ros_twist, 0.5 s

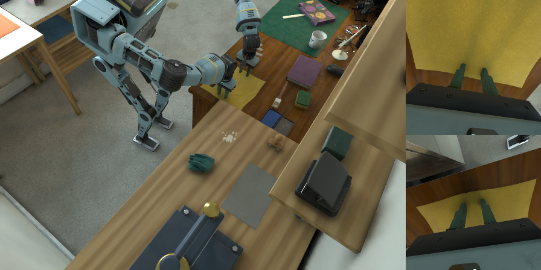R 517 -6 753, 0 0 -100, -98 21 0, 32. L 559 197 753, 0 1 -100, -98 20 0, 36. Base. Camera 792 -906 1827, -20 49 -85, 90 44 4

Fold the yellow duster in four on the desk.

right_twist: {linear: {x: 0.000, y: 0.005, z: 0.002}, angular: {x: -0.01, y: 0.01, z: 0.00}}
right_gripper: {position: 0.009}
left_twist: {linear: {x: 0.000, y: -0.005, z: 0.000}, angular: {x: -0.02, y: 0.00, z: 0.00}}
left_gripper: {position: 0.021}
cmd_vel: {linear: {x: 0.000, y: 0.000}, angular: {z: 0.000}}
